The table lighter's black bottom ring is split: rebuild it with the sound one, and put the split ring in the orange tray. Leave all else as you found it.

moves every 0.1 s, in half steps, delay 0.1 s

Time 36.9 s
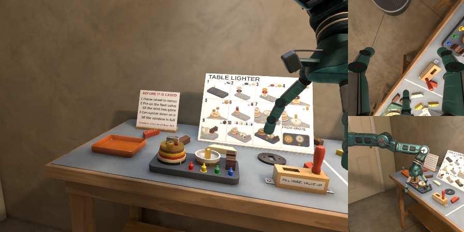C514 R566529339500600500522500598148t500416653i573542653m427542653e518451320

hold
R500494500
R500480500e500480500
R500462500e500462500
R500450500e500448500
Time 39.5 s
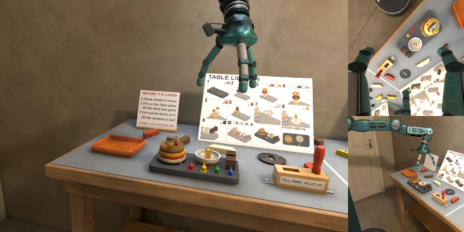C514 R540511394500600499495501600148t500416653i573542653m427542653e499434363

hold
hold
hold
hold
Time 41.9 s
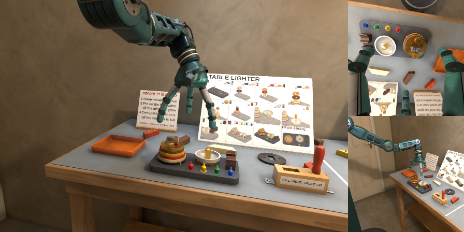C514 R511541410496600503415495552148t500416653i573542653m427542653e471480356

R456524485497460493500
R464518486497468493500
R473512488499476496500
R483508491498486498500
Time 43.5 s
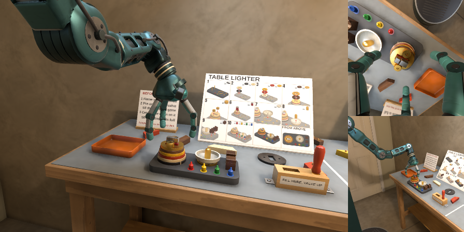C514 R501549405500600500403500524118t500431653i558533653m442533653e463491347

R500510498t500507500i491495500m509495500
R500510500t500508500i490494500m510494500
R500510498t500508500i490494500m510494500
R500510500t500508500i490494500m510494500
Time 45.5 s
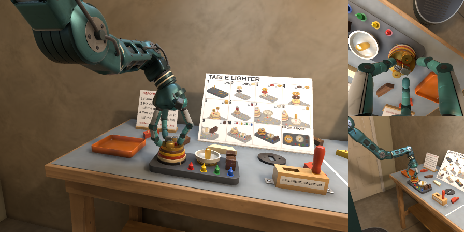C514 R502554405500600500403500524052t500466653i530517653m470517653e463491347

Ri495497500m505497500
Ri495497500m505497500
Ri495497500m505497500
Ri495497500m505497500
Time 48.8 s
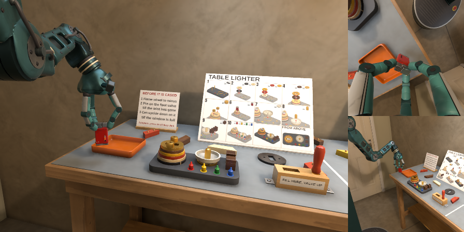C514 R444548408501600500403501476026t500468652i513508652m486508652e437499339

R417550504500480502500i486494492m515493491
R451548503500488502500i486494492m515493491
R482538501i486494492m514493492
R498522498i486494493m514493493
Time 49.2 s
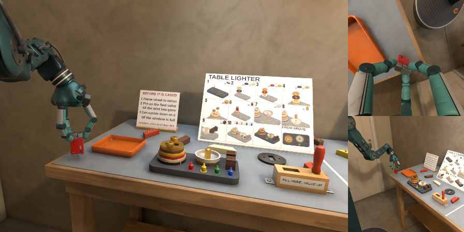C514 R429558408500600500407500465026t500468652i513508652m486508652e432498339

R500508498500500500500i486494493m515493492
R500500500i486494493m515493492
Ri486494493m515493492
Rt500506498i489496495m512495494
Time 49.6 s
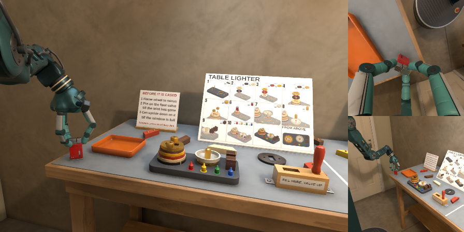C514 R429560408500600500407500464026t500468652i513508652m486508652e432498339

Rt500502499i496499498m504498498
Rt500499500i501500500m499500500
Rt500499500m499501500
Rt500498500i501501500m499501500
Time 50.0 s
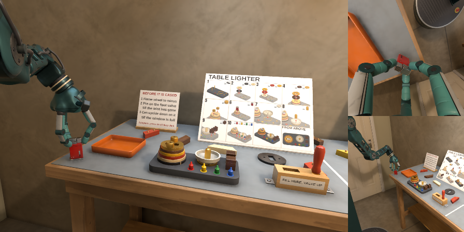C514 R429560408500600500407500464029t500466652i515509652m484509653e432498339

Rt500498500i502501500m498501500
Rt500494500i506504500m494503500
Rt500489500i516509500m484509500
Rt500485500i520512500m480512500
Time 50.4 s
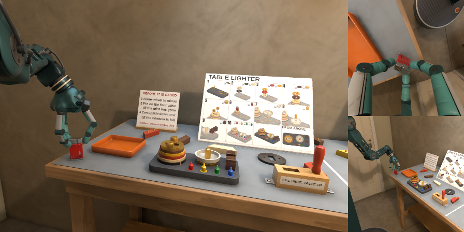C514 R429560408500600500407500464043t500460652i521512652m478513653e432498339

Ri517510500
Rt500495500
Rt500501500m496502500
Rt500503500
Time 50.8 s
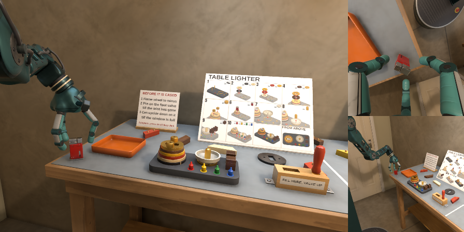C514 R429560408500600500407500464075t500451652i538522652m462522653e432498339

Rt500504500
Rt500505500
hold
R500498500t500502500
R500486500
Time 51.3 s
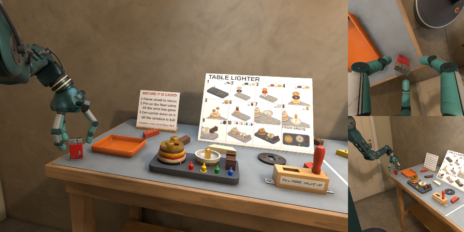C514 R429560408500600500407500464072t500456652i538522652m462522653e432498339

R500476500
R500470500
R500474498
R500484498
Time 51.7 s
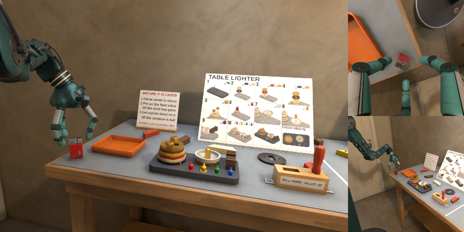C514 R429556408500600500407500464072t500456652i538522652m462522653e432498339

R500494500
hold
hold
R501480506504506503500t500502500i498499500m503498500
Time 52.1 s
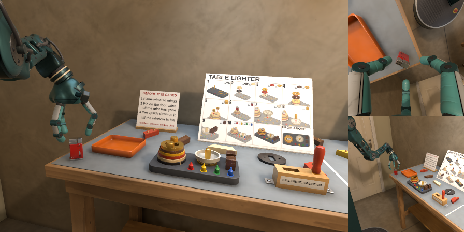C514 R429554408500600500407500464072t500456652i538522652m462522653e432498339

R504460517511514508500t500508500i493496500m507496500
R510452542528538518500t500512500i490494500m511494500
R517460565544562531500t500512500i490494500m511494500
R529466579551576538500t500512500i490494500m511494500
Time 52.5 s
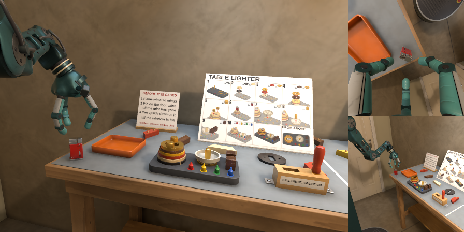C514 R430547414493599514402495482054t500465652i531518652m470517653e434498340

R540472581553580538500m503498500
R553472577553584538500t500503499i495497498m505497498
R564470570551586540500t500501500i498499500m503499500
R576466560549586540500m501499500
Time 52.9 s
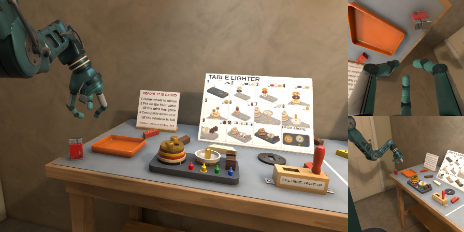C514 R439540431487583555411466530036t500474652i523513652m477513652e440498341

R587462552547586539500t500504499i495497499m505497498
R598464537545588539500t500501500i499499500m502499500
R603466526543590539500t500501500i498499500m502499500
R606472510541588538500t500504499i494497498m506497498
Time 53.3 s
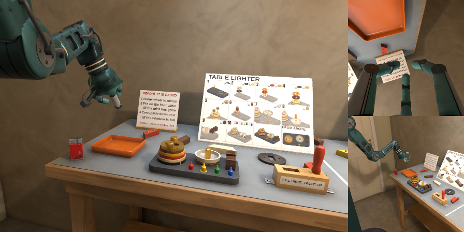C514 R458532442510559580454432557030t500476652i520512652m481511652e445498341

R609474500540588540500t500499500i500500501m500500501
R610482484538590540500t500503499i496497498m504497498
R607486474536590542500t500499501i502501501m497502501
R603496461534590544500t500502500i497498499m502499499
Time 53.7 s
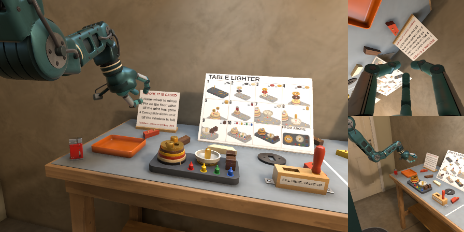C514 R481527441547545576511412546024t500478651i517510651m483510651e450498340

R598502452534590544500t500505498i493496497m507496497
R588510442534592544500t500499500i502501501m498501501
R576516437532592545500t500498501
R564522435529590547500
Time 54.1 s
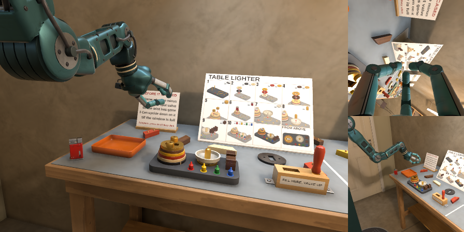C514 R501528430573549548555416502021t500479651i515509651m485509650e455498339

R553526433529590549500t500499501
R538530433529590549500
R526532435527590551500
R513530441526588553500
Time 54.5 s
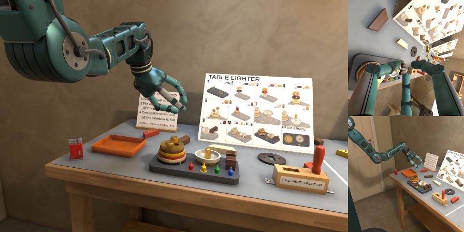C514 R510534415572568512563443448028t500477652i519511652m481511652e460498338

R502528448524588554500
R490526456524588554500
R483524467524586556500
R475522476524582556500
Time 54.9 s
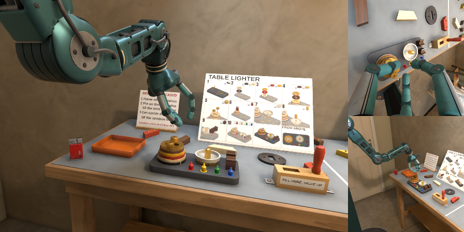C514 R509541404541591490533475409028t500477652i519511652m481511652e465498336

R476522486522578554500
R479526495516560543500
R486530498510538528500
R492522501506518513500
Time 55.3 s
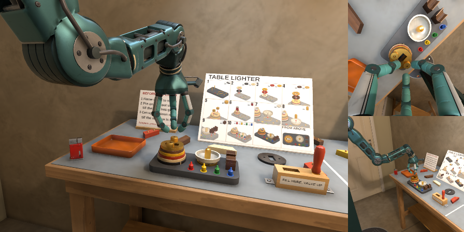C514 R504546402503600492491493401028t500477652i519511652m481511652e467499333

hold
hold
hold
B499500500
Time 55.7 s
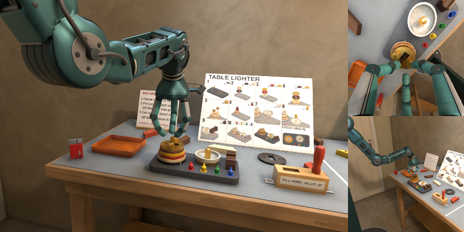C514 R503548402499600494486494401028t500477652i519511652m481511652e467499332

B495500500
B490500500
B489500502
hold
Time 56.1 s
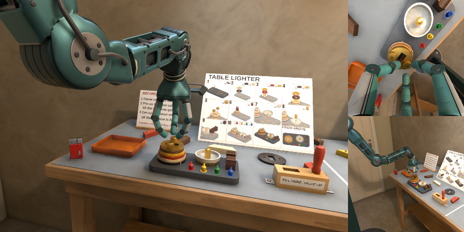C514 R504548399499600494486494401028t500477652i519511652m481511652e468499329

hold
hold
hold
hold
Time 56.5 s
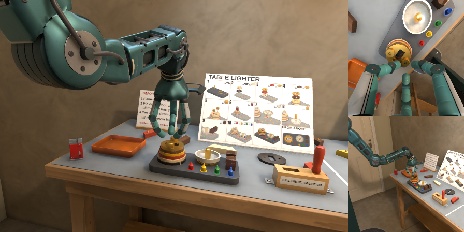C514 R503548399499600494487494401028t500477652i519511652m481511652e467499329

hold
hold
hold
hold
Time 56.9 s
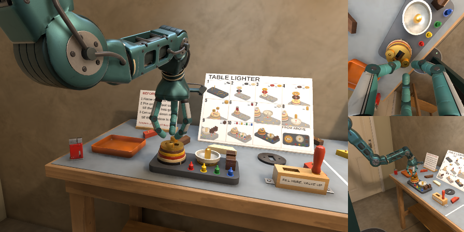C514 R503548398499600494486494401028t500477652i519511652m481511652e467499329

hold
R500514502
R500526500
R498532498
